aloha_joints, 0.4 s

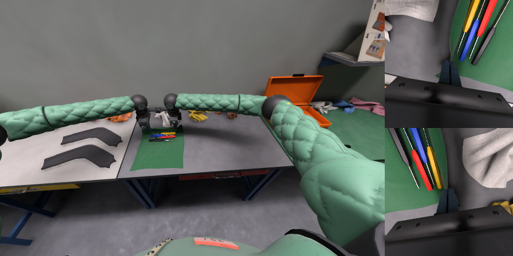R joints 77 23 -91 97 72 -84 -15, 765 52 852, 9 0 -100, 100 -1 9, 2. L joints 80 49 -95 106 76 -77 -31, 766 226 852, 8 0 -100, -100 0 -8, 2. Torso joints 680. Base. Head -5 44. Camera 147 -4 1442, 71 -6 -70, -9 -100 0
[1.400, 0.848, -1.657, 1.848, 1.320, -1.346, -0.538, 0.02, 1.340, 0.401, -1.580, 1.694, 1.252, -1.473, -0.254, 0.02, 0.680, 0.000, 0.000, 0.000, -0.088, 0.767]

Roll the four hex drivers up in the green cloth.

[1.398, 0.884, -1.657, 1.931, 1.242, -1.324, -0.478, 0.00, 1.345, 0.419, -1.591, 1.774, 1.185, -1.472, -0.185, 0.00, 0.680, 0.000, 0.000, 0.000, -0.088, 0.767]
